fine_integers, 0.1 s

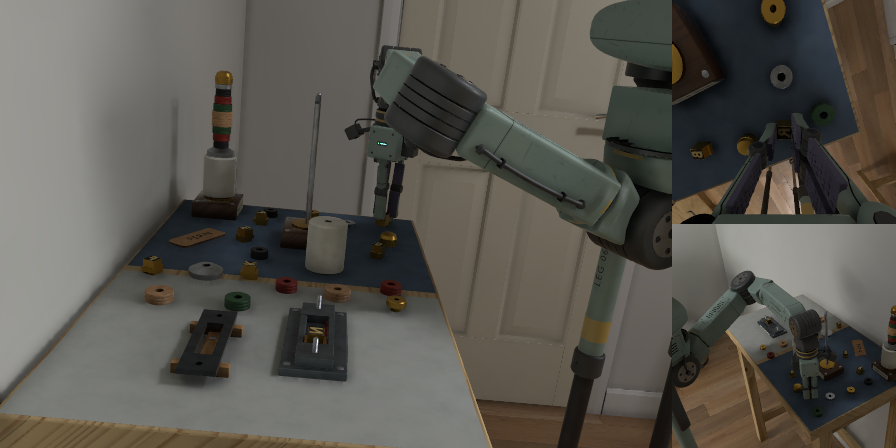R 418 -379 907, 0 0 -100, -76 -65 0, 17. Base. Camera 1009 644 1219, -42 -86 -28, -91 41 9
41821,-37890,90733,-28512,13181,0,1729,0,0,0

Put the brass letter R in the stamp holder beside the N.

43170,-35333,93534,-28125,14006,-2,978,-5,2,1
